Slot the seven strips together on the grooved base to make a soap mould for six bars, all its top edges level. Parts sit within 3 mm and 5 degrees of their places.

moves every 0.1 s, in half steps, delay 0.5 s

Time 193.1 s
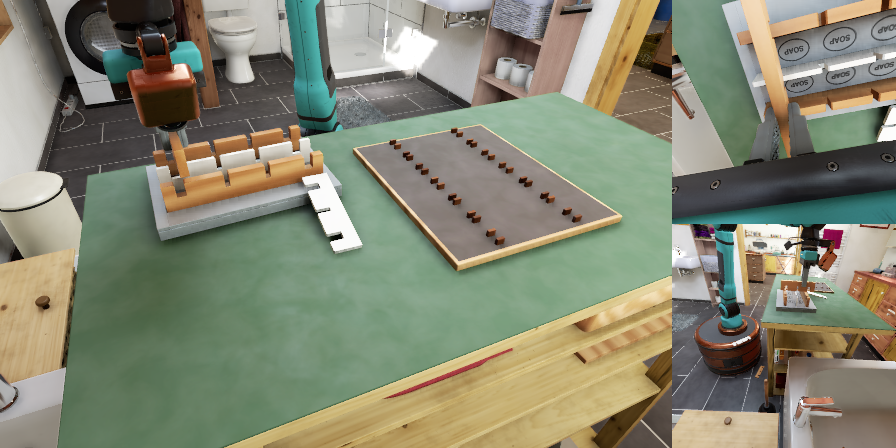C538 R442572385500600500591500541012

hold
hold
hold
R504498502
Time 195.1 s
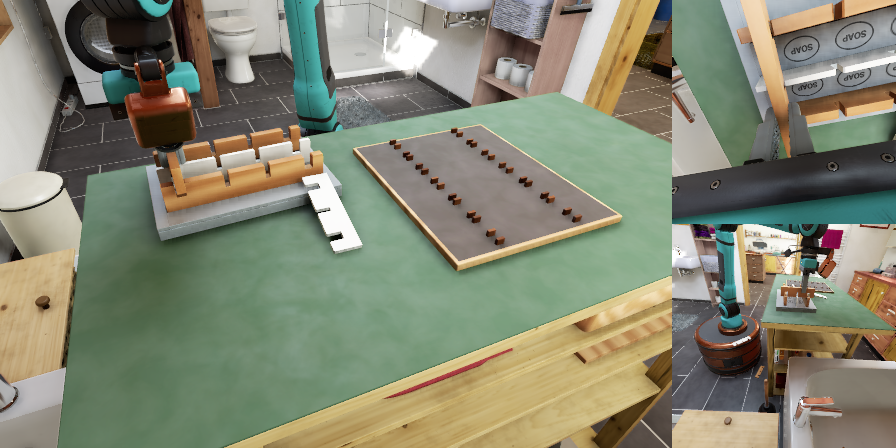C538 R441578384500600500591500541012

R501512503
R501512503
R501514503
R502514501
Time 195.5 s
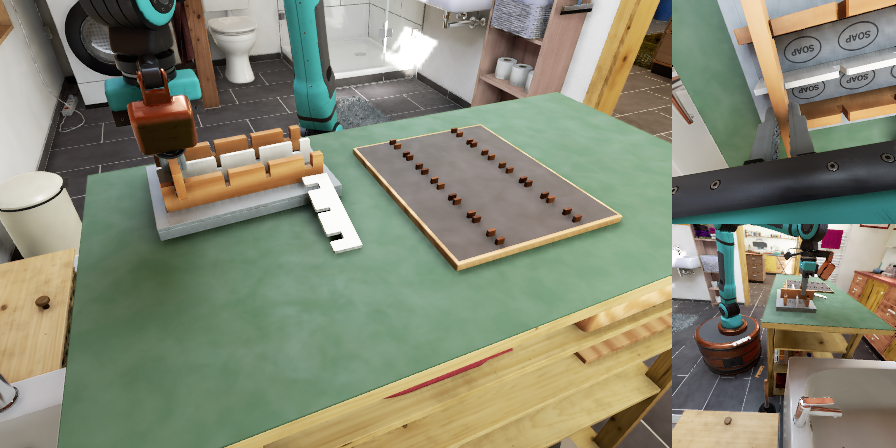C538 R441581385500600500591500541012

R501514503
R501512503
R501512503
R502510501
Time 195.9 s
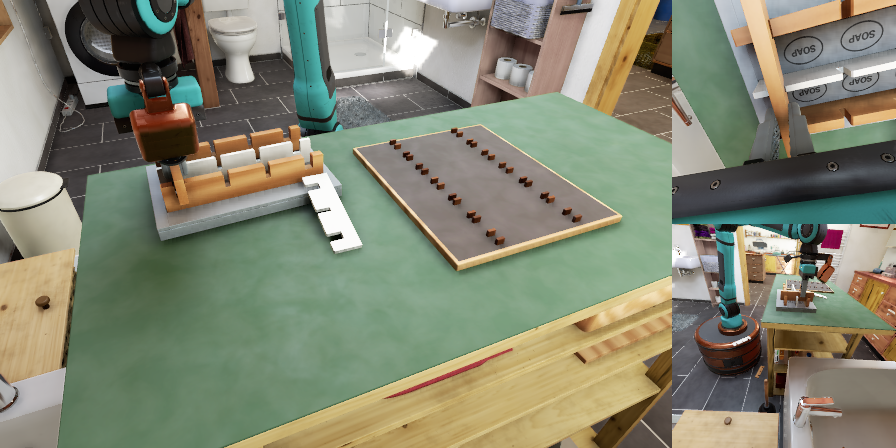C538 R441583385500600500591500541012

R502508501
hold
hold
R501500503502500501516
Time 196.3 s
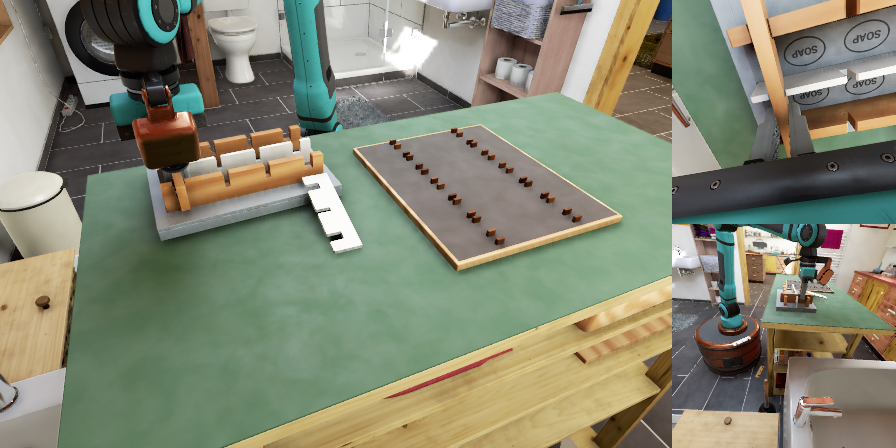C538 R441585385500600500591500541012

hold
hold
hold
hold
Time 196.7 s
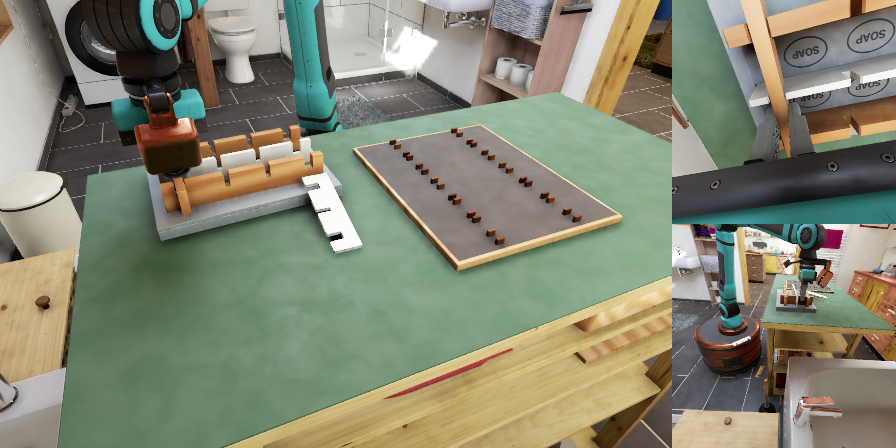C538 R441587385500600500591500541012

R500488500
R500476500
R502456501
R505442502
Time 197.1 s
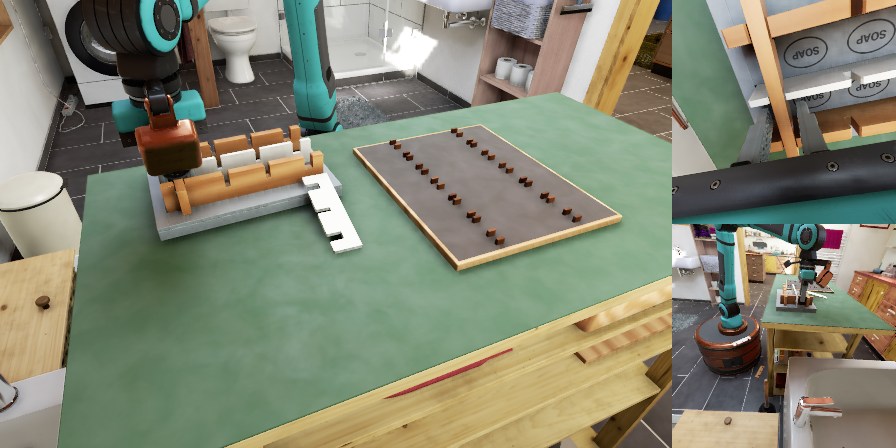C538 R441587385499600501591500541028

R523438497
R545446492502502501529
R577462484505502502500
R606478477509504504500
R630490472511504505500
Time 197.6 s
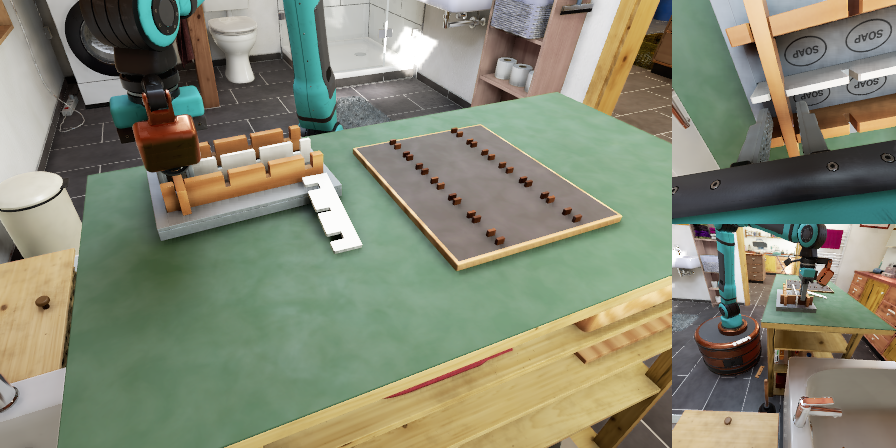C538 R441584384499600501591500541028

R642500470513506506500
R648504470514506504500
R649506470514506504500
R648508470514506503500
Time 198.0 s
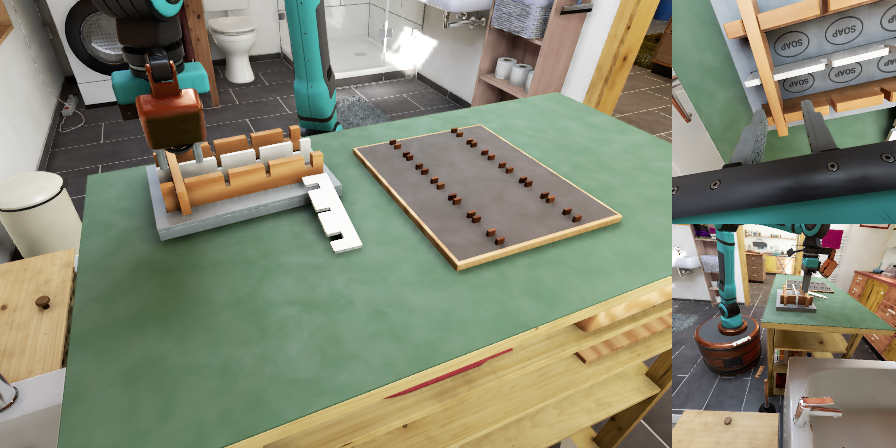C538 R448576383499600502592500540056

R648510469513506505500
R638514470511506504500
R625520475509504504500
R597528481508502501500
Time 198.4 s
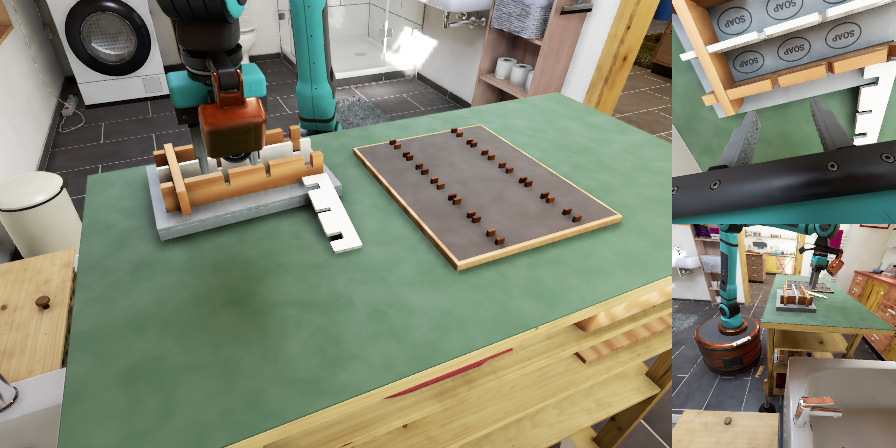C538 R469576378496600509593500538057

R564534487
R534532493
R513526498
R504516501
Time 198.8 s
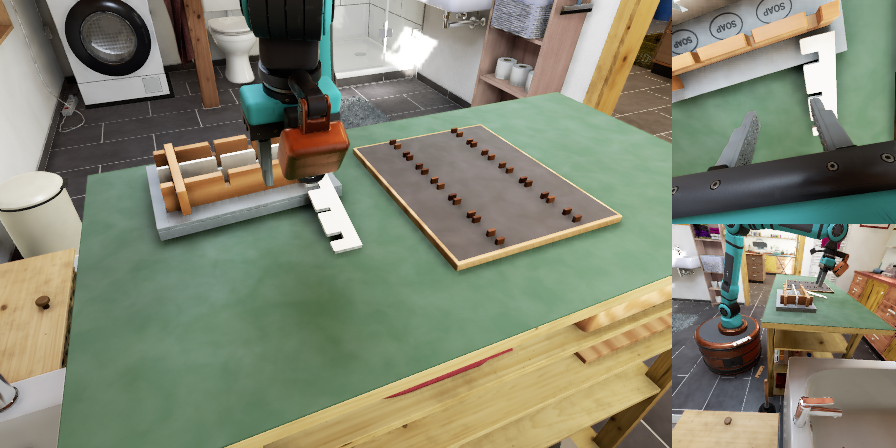C538 R490578373493599516594501535057

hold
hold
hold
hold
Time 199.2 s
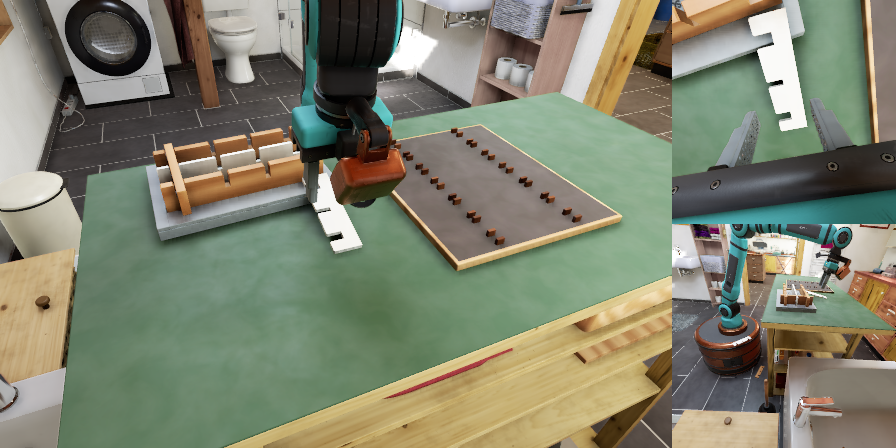C538 R501583371493598519594500534057

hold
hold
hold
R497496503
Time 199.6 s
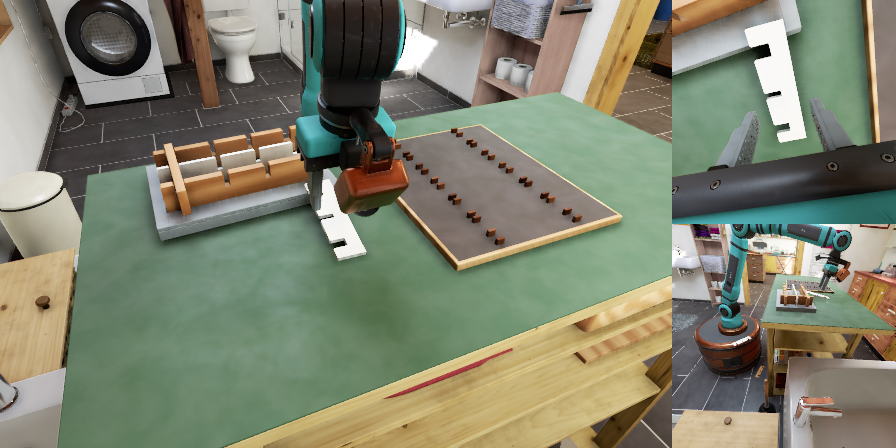C538 R501585371493598519594500534057

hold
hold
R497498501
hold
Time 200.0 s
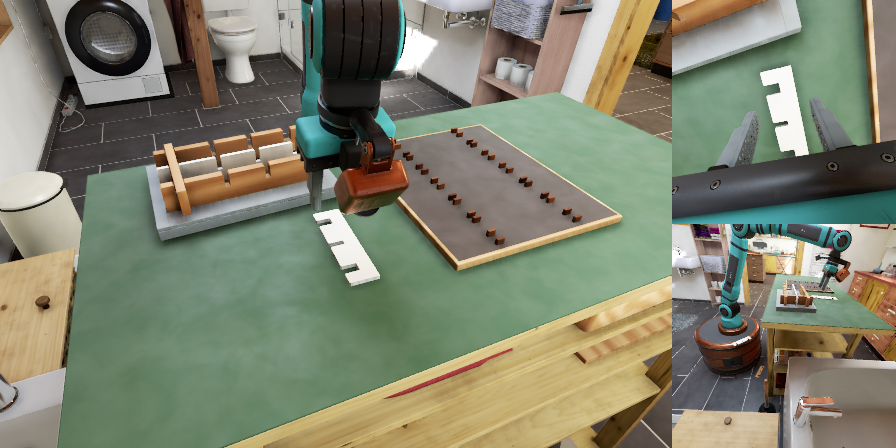C538 R501585371493598519594500534057

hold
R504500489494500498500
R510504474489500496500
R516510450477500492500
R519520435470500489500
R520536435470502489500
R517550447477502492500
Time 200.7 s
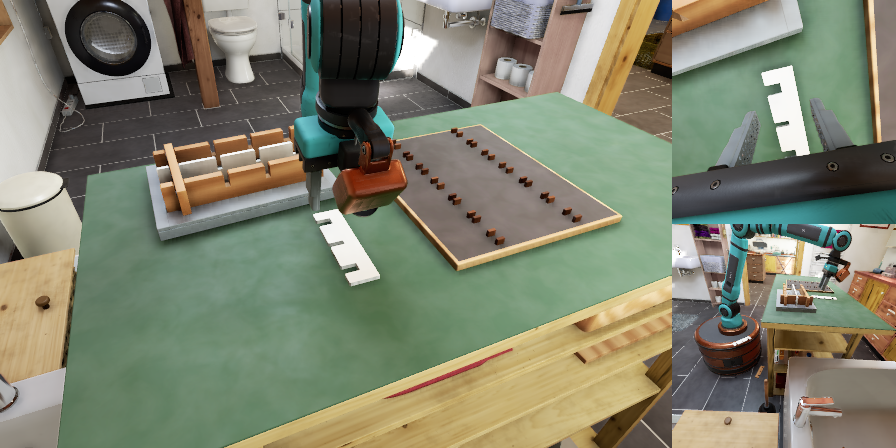C538 R501585371494598518594500534057

R510554465485500495500
R506548483492500497500
R502530494
hold
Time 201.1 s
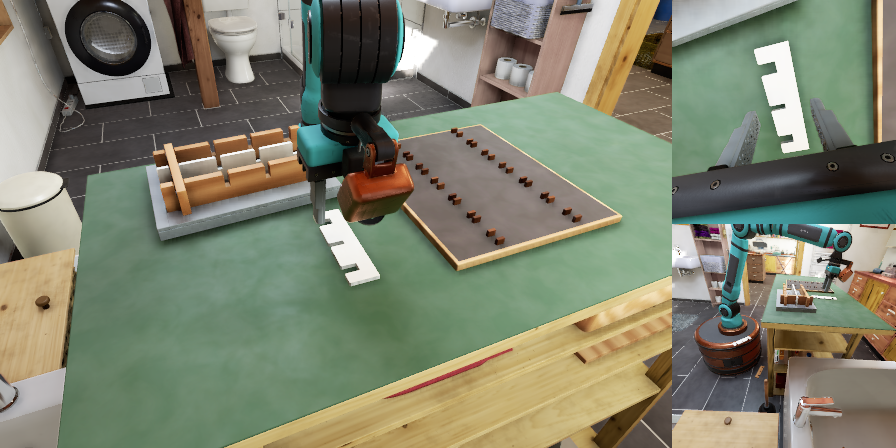C538 R503587364497600508594500534057

hold
hold
hold
R499498502
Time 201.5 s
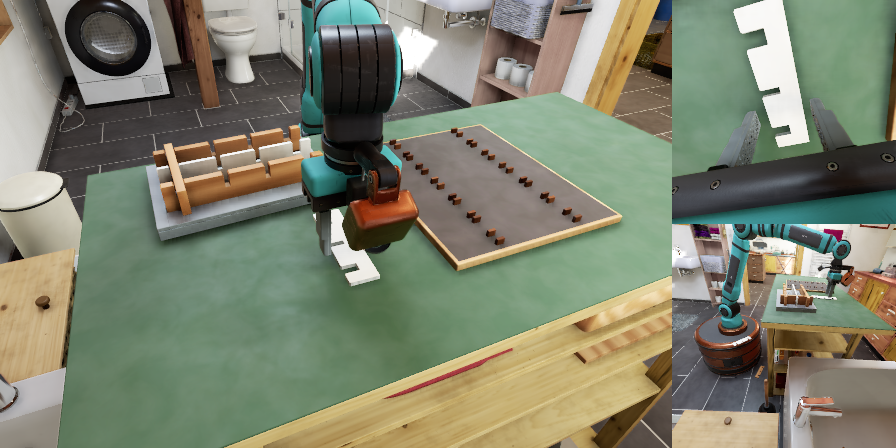C538 R505595358500600500594500534057

R499502502
R499504502
R499508502
R499508502
R499508502
R499508502
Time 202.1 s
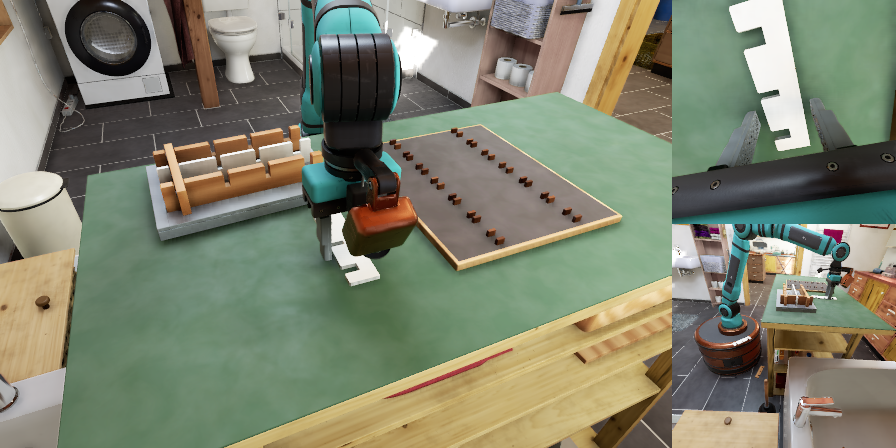C538 R505597358500600500594500534057

R499508502
R499506502
hold
R499498502
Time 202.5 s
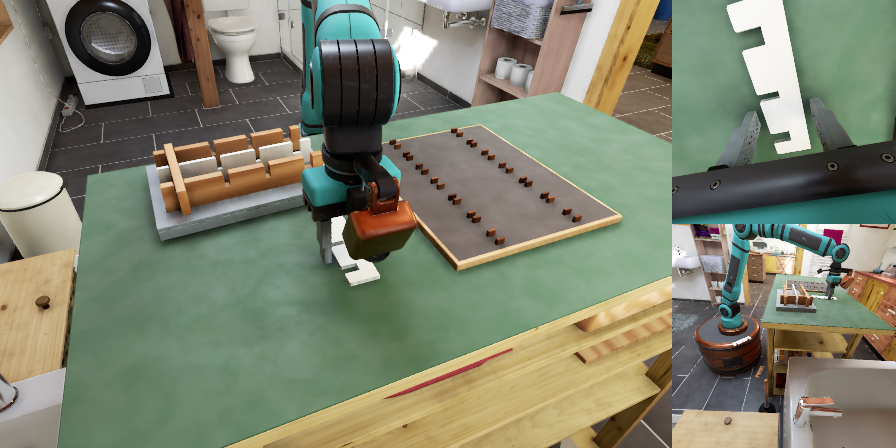C538 R505598358500600500594500534057

hold
hold
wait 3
R499496504
R499496504501500498460
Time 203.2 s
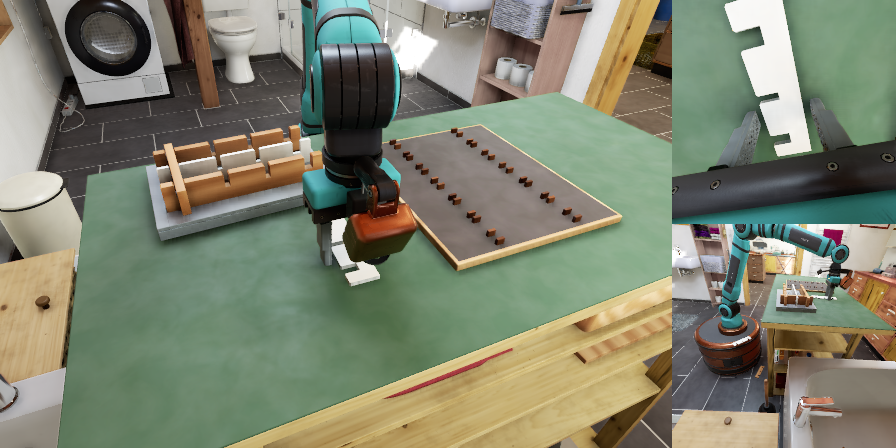C538 R505599358500600500594500534057

R499496504500500500460
R499496502500500500460
hold
hold
hold
R499496502500500500460
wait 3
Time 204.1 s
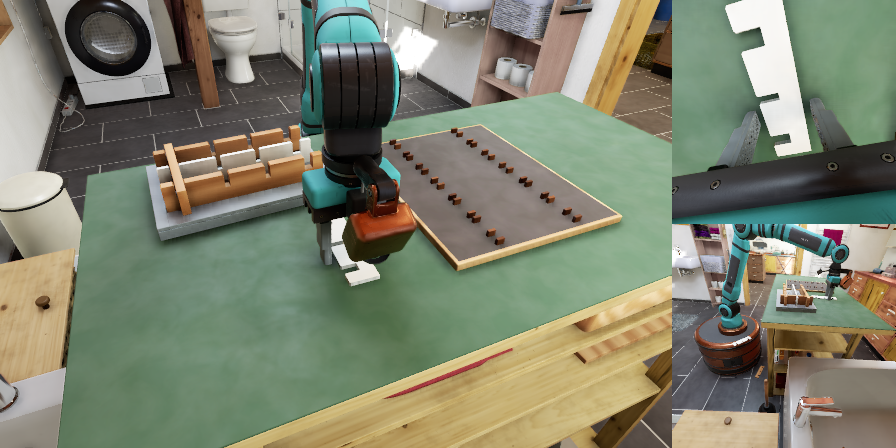C538 R505599358500600500594500534042

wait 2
R499486502
R499472502
R498446506
R496424511
R489404526
R481394546
R471402575500498500500
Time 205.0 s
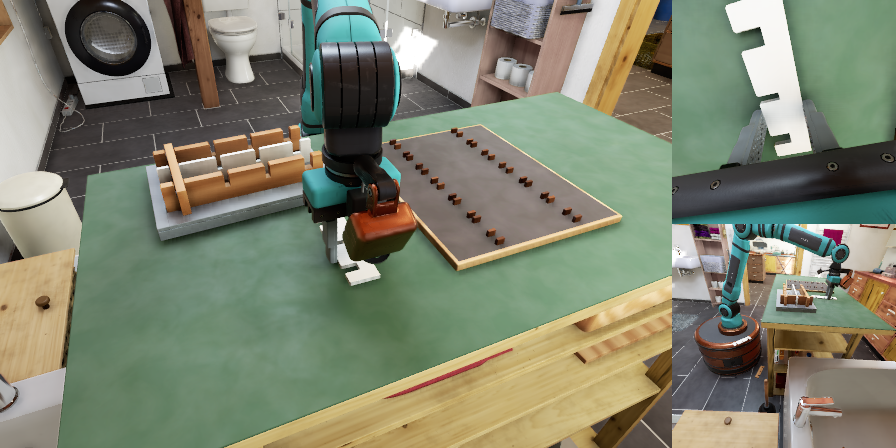C538 R505597358500600500594500534041

R462418599500496500500
R455442620500494500500
R450464631500494500500
R449482637502494501500
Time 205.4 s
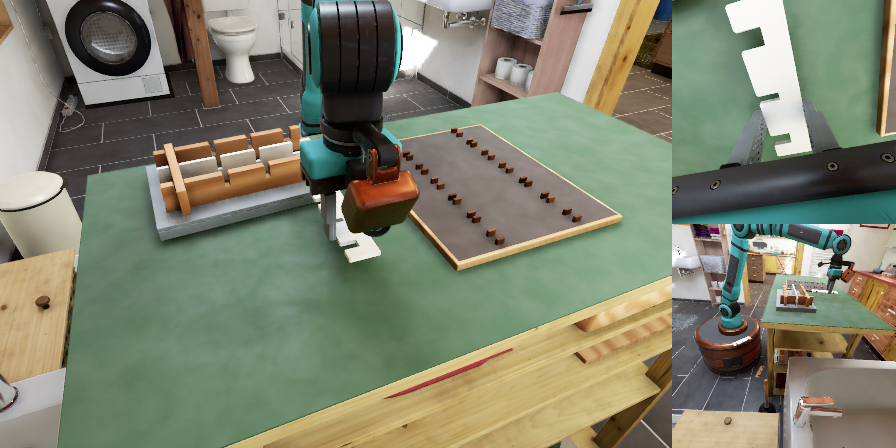C538 R504585360500600500594500534041

R449494637502494501500
R451504629501494503500
R457510617501494503500
R466516592
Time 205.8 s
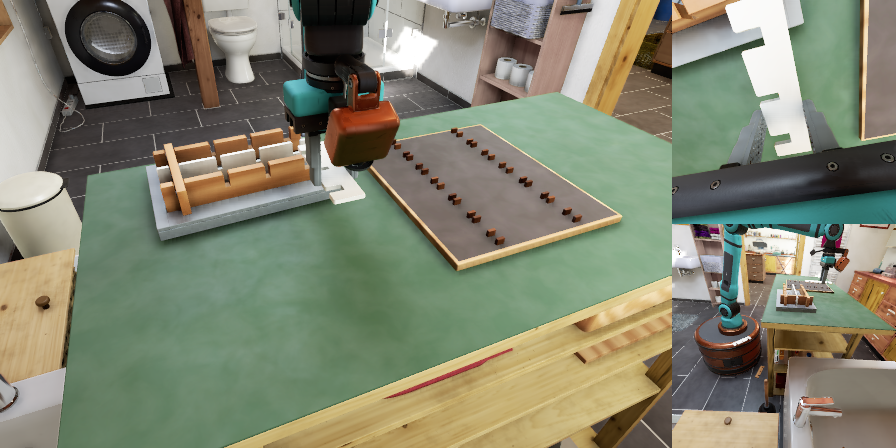C538 R498575376500600500593500536041

R476518568
R485518539500498500500
R493516521
hold
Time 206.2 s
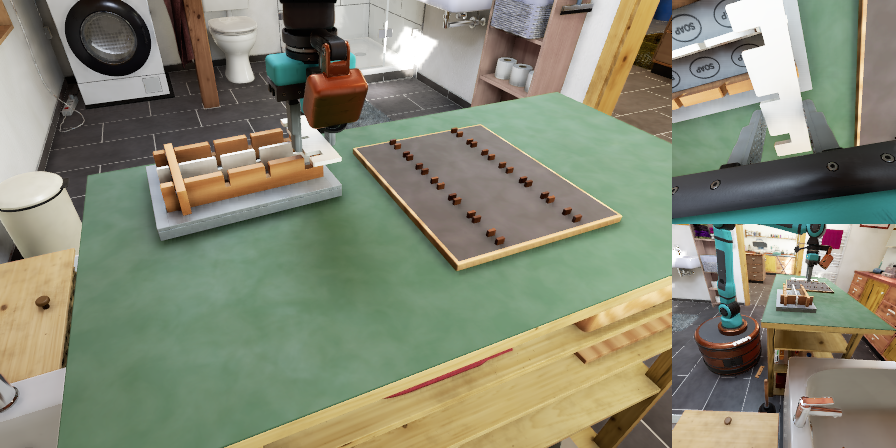C538 R490575396500600500592500539041

hold
hold
R499498502
hold
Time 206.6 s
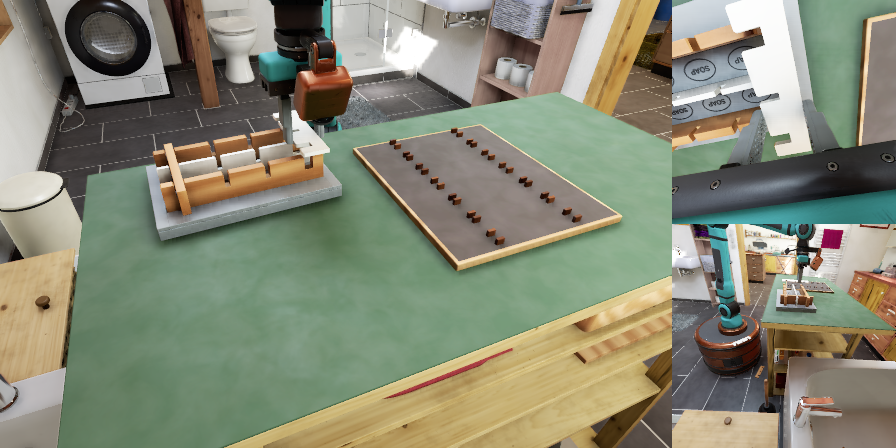C538 R487578404499600500592501540041

hold
R499500502
R499504502
R499508502
R501512503
R501510503
R501510503
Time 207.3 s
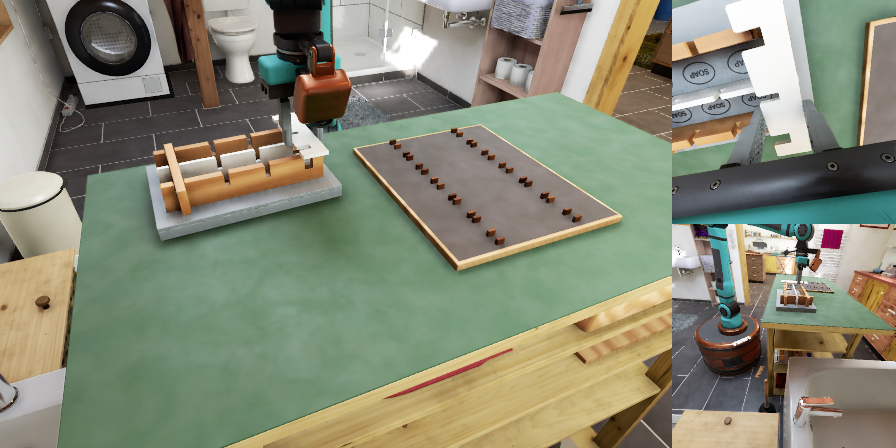C538 R487579404499600500592500540041

hold
R500506500
R500504500
hold
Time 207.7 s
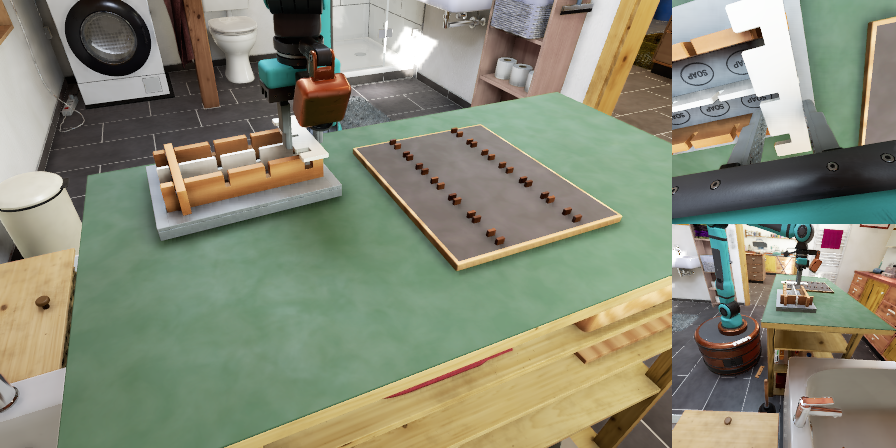C538 R487581404499600500592500540041

R499498502
hold
hold
hold
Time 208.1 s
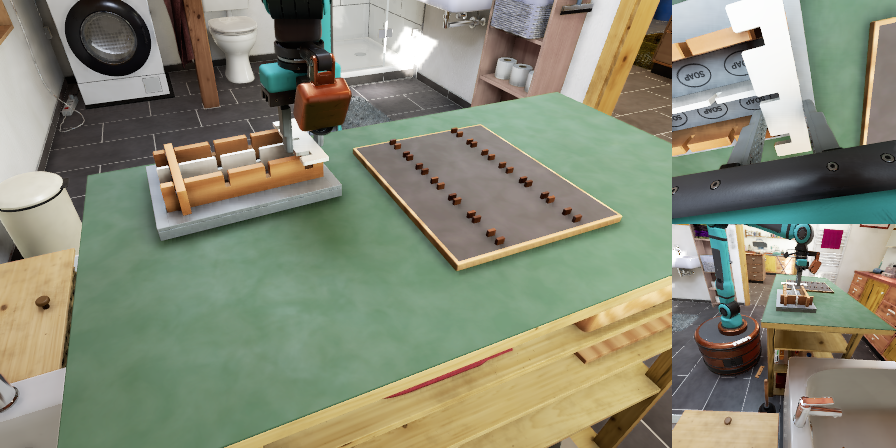C538 R487582404500600500592500540041

hold
hold
R499496502500500500511
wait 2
R501496503
R501490503
R501480503
R499464502
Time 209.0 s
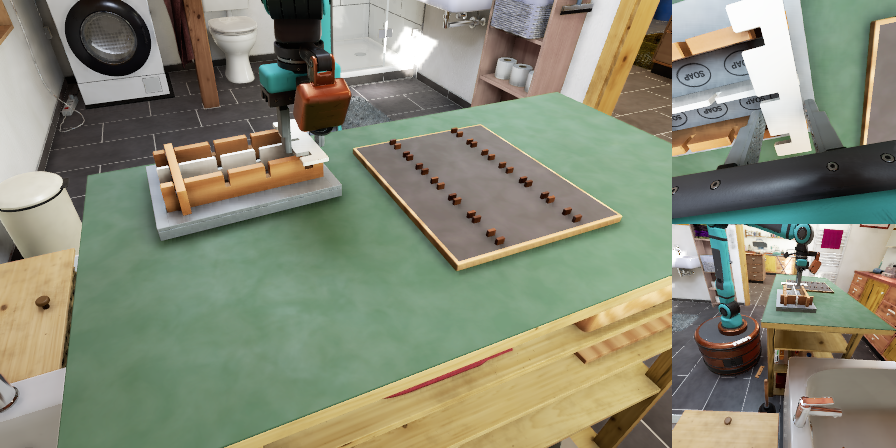C538 R487582404500600500592500540052

R499452502
R499450502
R499456502
R501468503
R501476503
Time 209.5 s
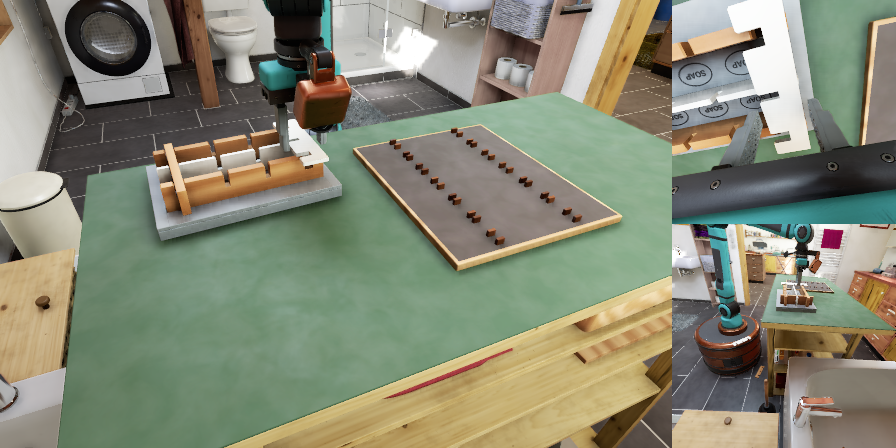C538 R487580404499600500592500540052

hold
hold
R499496502
hold
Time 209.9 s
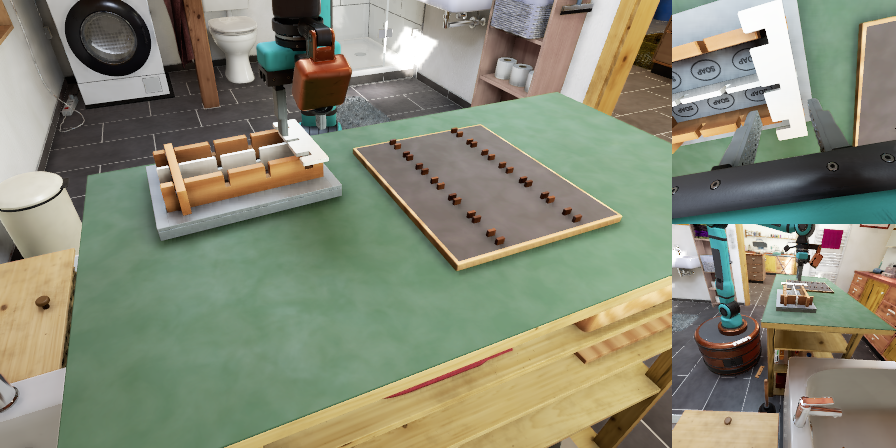C538 R487573404499600500592500540052

hold
R503498503498500504474
R505498502496500509500
R509498504493500516500
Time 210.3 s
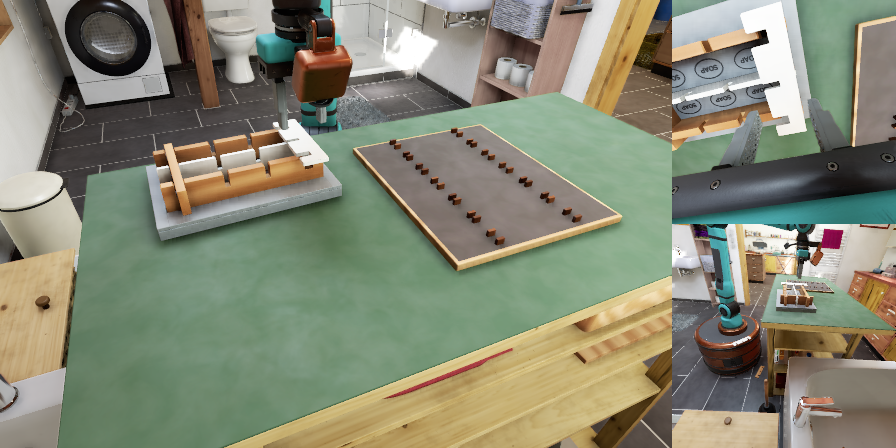C538 R487571404499600500592500540052

R509498504489500526500
R510498507485500535500
R509498508482500542500
R510496507478500545500
R512496507477500547500
R511494505477498547500
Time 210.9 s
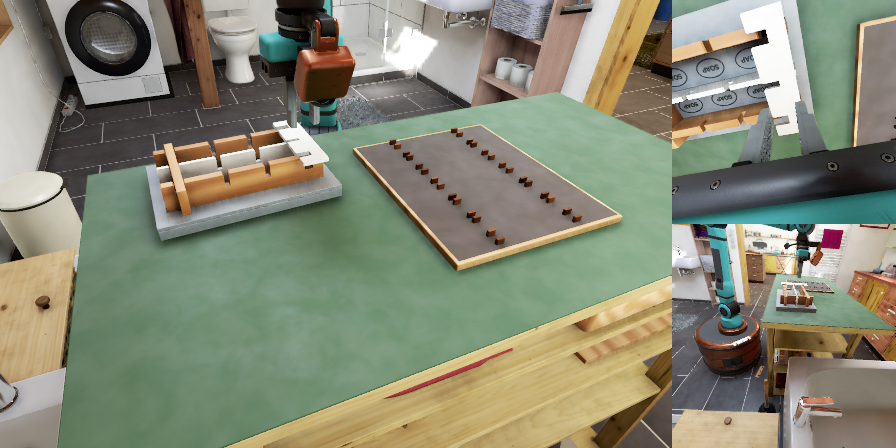C538 R488572404495600498591506540026

R510494507479498548500
R511494505479498548500
R510496507479500548500
R511496505476500549500
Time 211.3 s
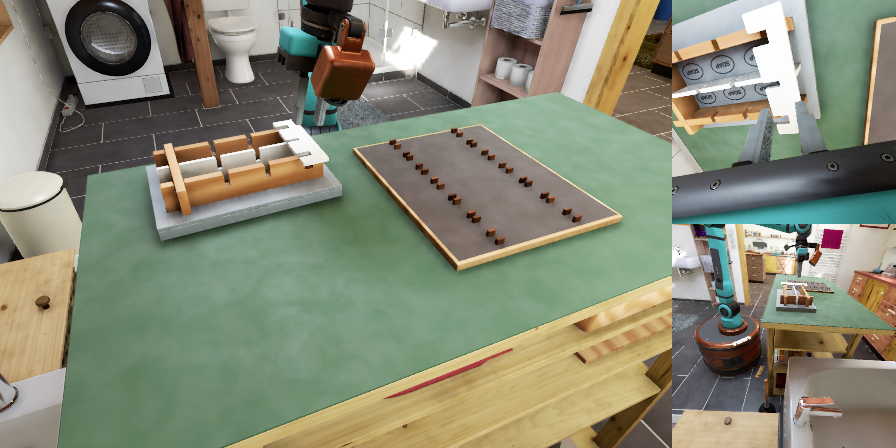C538 R489572405474596489588528538026

R510498507476500549500
R510498507478500545500
R510502507482500540500
R508512506486500531500
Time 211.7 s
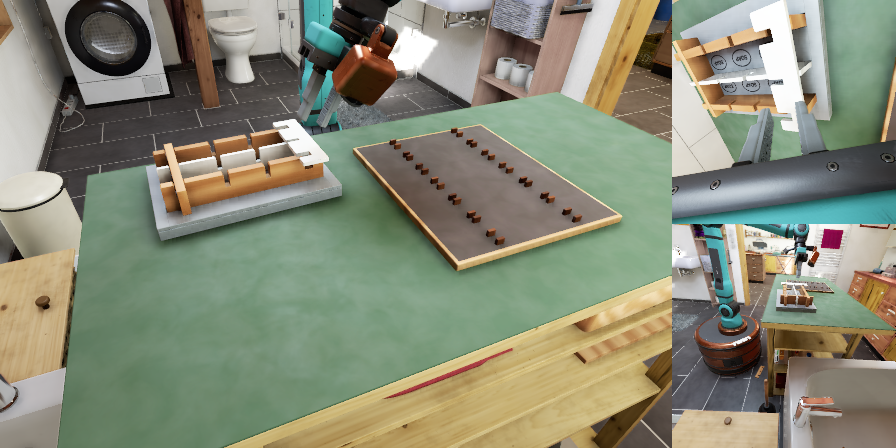C538 R491571406452585479578553535026

R506522502491500520500
R503524503
R499520502
R498512504
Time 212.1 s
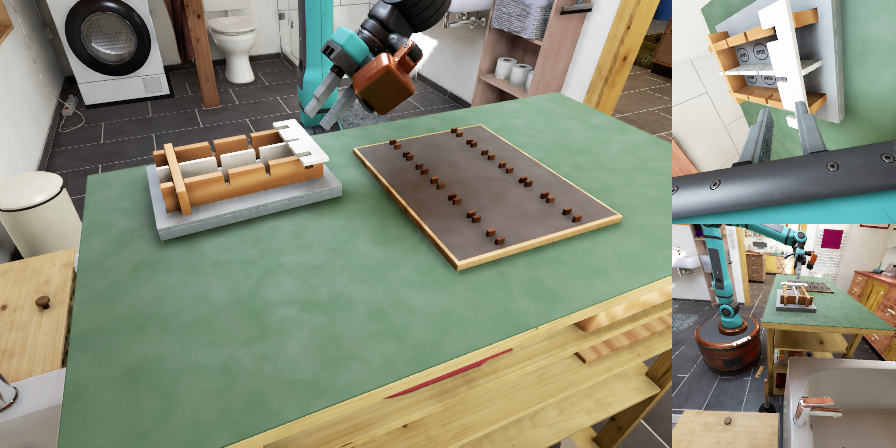C538 R493571407433568470562574527026

R499506502
R499502502
hold
hold
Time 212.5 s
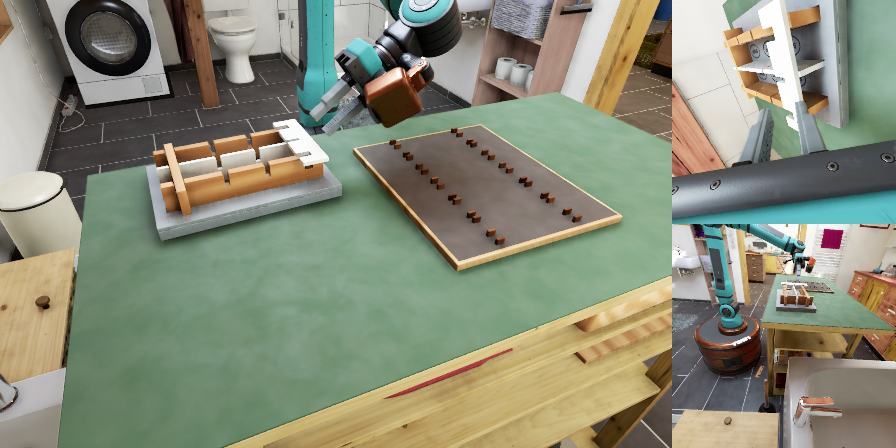C538 R494574407426558467553581523026

hold
hold
R497502501
R495506502499498502500
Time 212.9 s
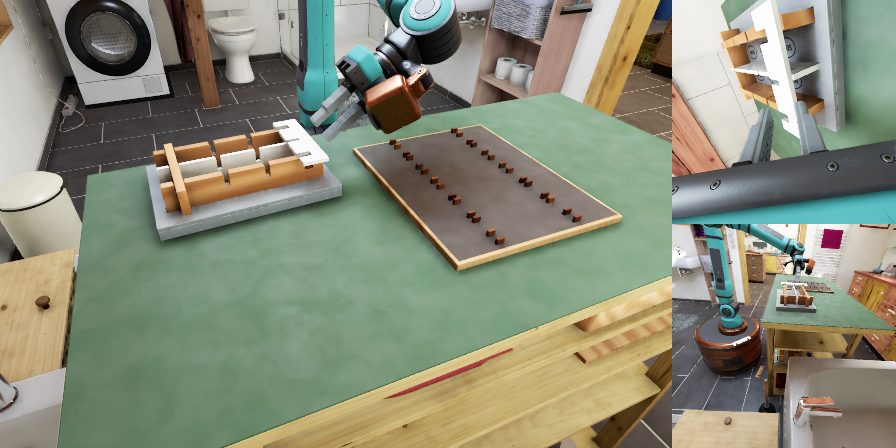C538 R494576407425558467553581523026

R493510501
R493512501
R492512499
R492512499
R490510498
R487508499
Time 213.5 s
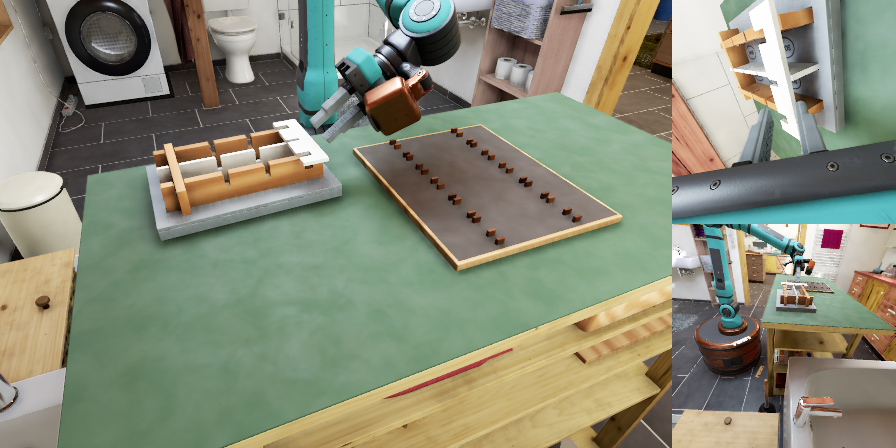C538 R493577407425558467553582523026

R486508498
R486508498
R486508496
R486506496
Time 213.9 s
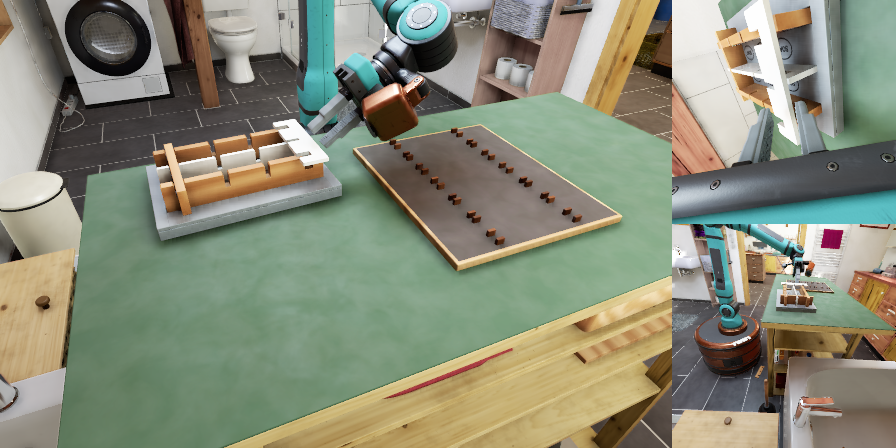C538 R492579406425557467552582523026

R488506497
R488506497
R490504498
R492502499
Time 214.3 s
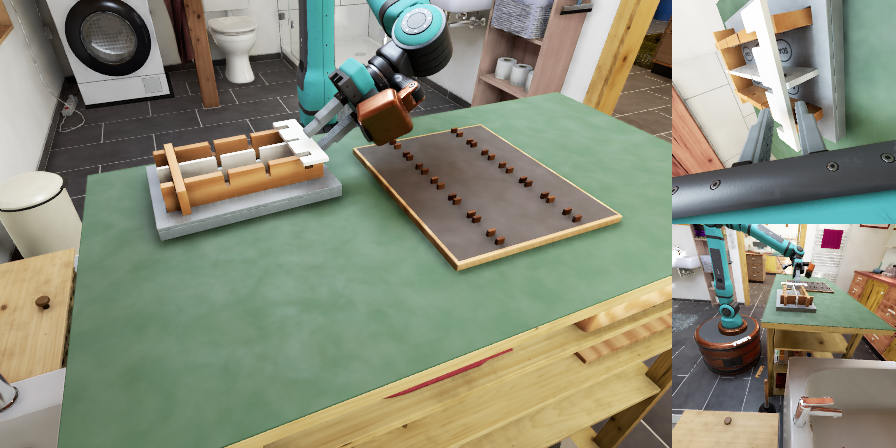C538 R490580406425557467552582523026

hold
hold
hold
R499498502500500500497
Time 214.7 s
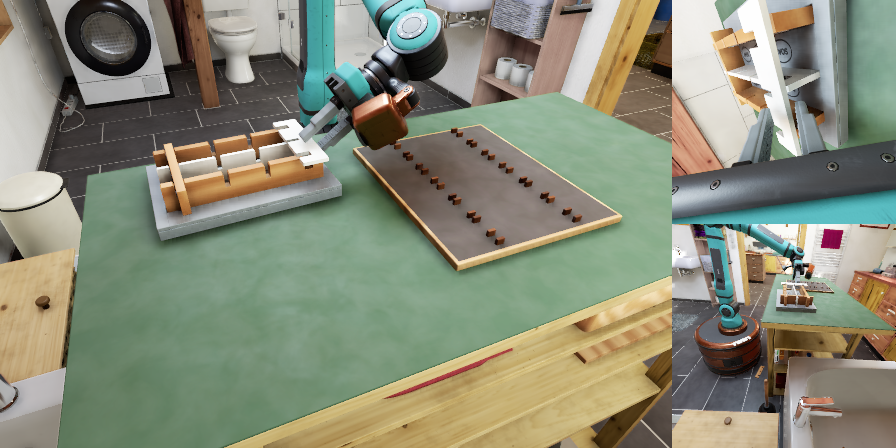C538 R489582405425557467552582524026

R499498502500500500496
R499498502500500500497
hold
R499498502498500499497
hold
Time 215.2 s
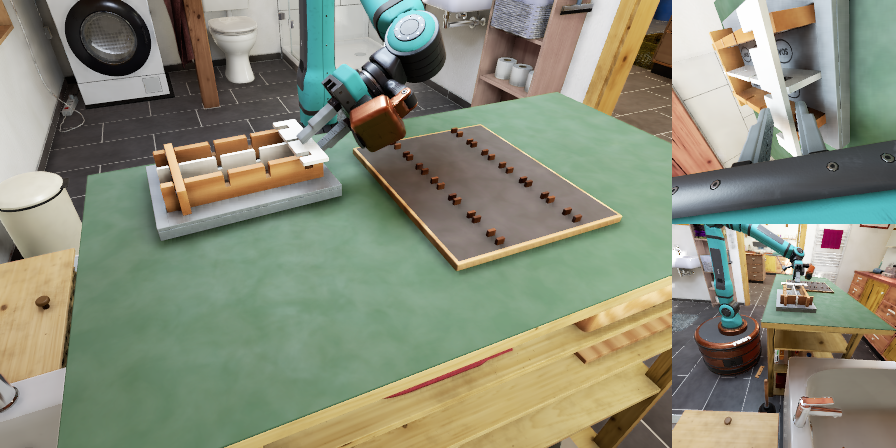C538 R488582405425557467552582523025

R499498502498500499497
R499498502500500500500
hold
R499498502504500491500
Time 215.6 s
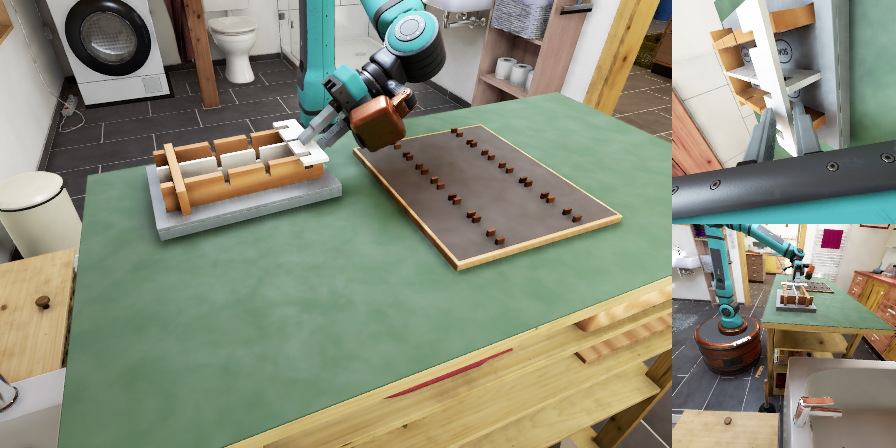C538 R488582405425557467552582524020

R499494502511500476500
R497490501517500462500
R497488501521500452500
R497488501522500451500
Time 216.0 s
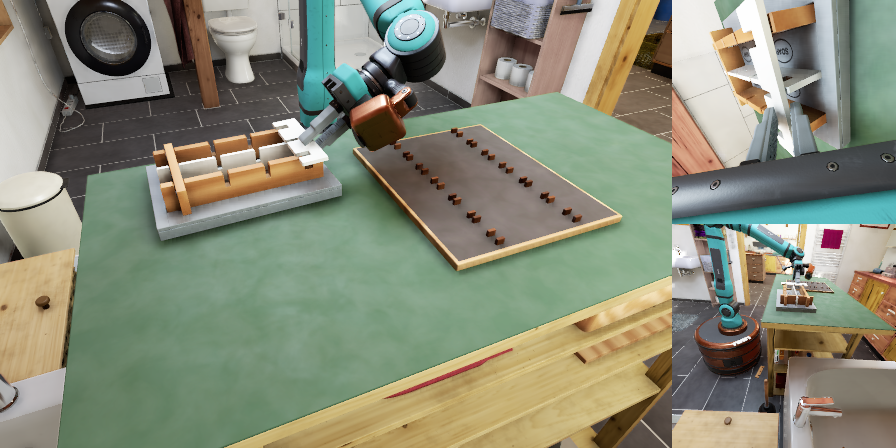C538 R488582405425557466552582523016

R497488501523500449500
R496488498521500448500
R496488498521500448500
R495490498521500448500
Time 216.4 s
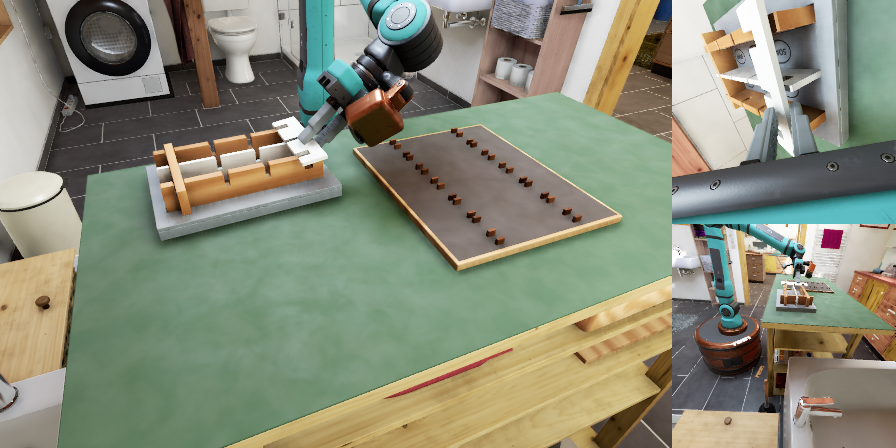C538 R488581405434569471563572528016

R494490499522500451500
R494490499519500456500
R492490499516500463500
R492490499512500473500
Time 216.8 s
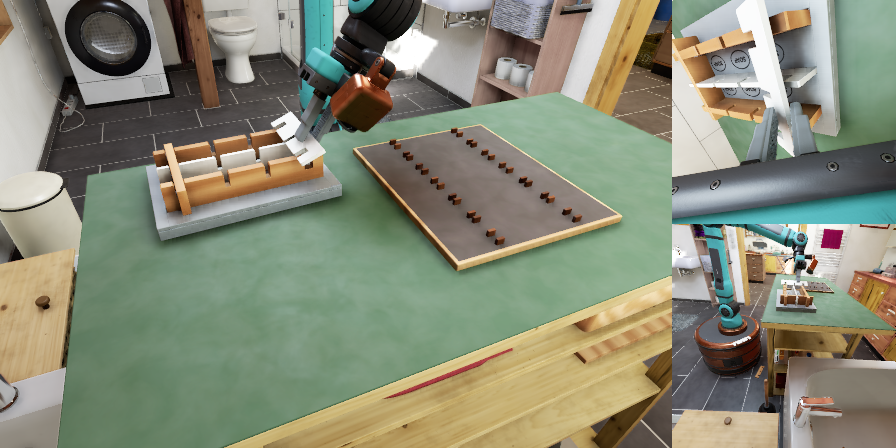C538 R488579405455587480579550535016

R490490498509500480500
R490492498507500484497
R490492498506500485500
R487494499506500485500
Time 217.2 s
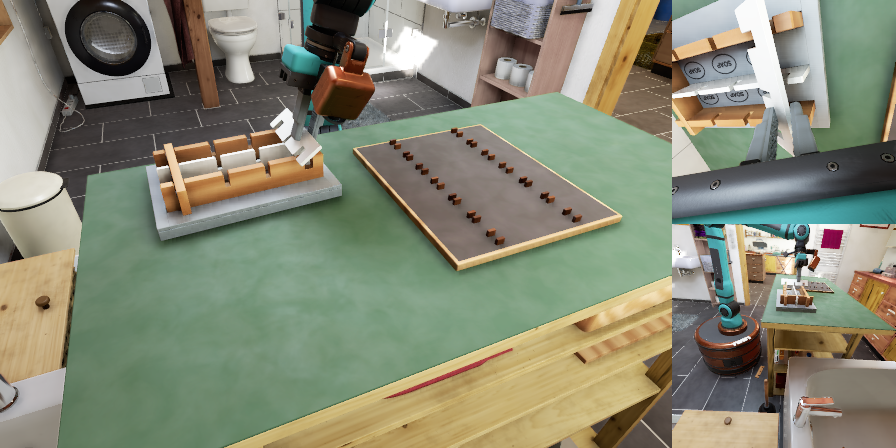C538 R487578404474596488588528539016

R488494497506500487497
R486494496506500487500
R486496496506500487497
R486496496506500487500
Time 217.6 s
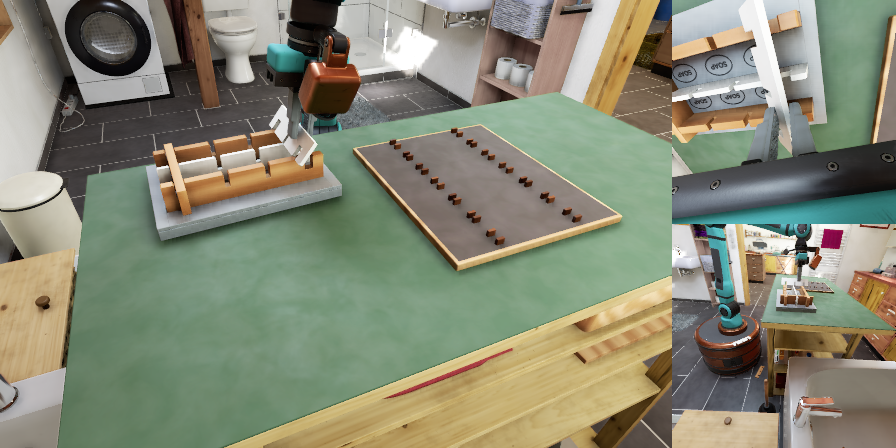C538 R485576403486599493590515540013

R486496496506500487497
R488498497505500489500
hold
R496498500502500496508
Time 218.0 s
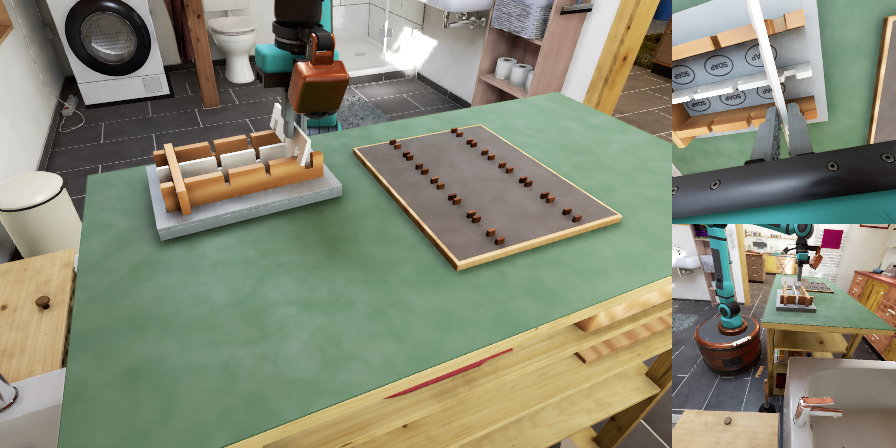C538 R484576403493600496591508540006

hold
hold
hold
hold
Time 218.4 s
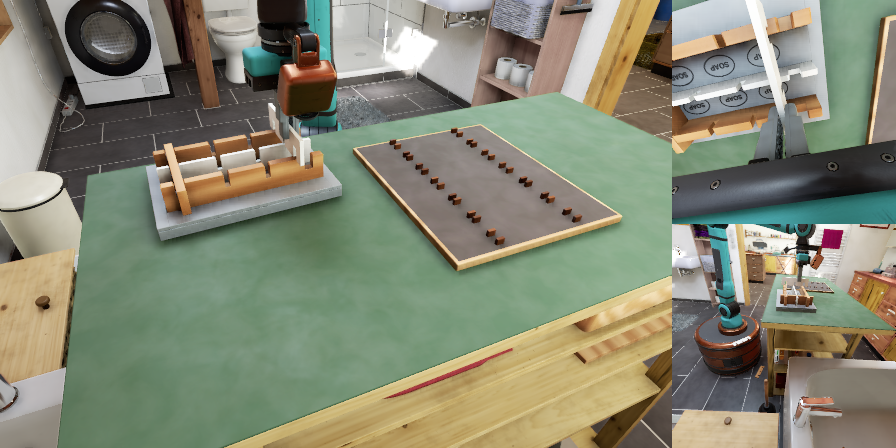C538 R482576402500600499591501541005

hold
hold
hold
R501498503
R503498503
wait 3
R499498502500500500490
hold
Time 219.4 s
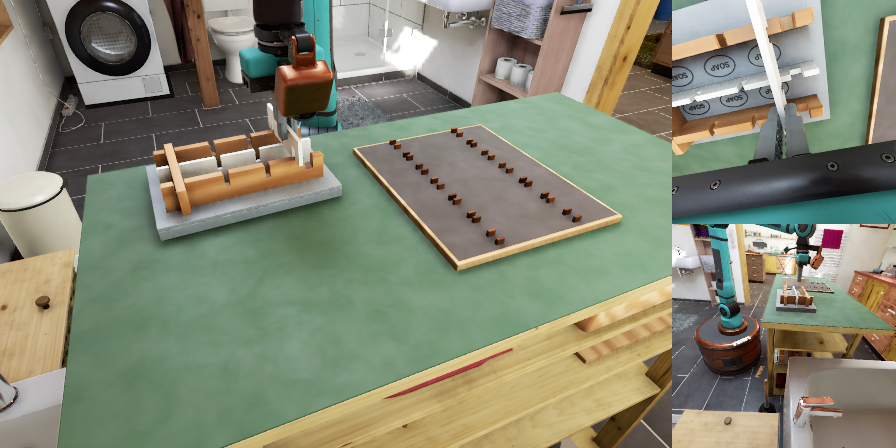C538 R482576402500600499591500541006

hold
hold
R501486503
R501474503
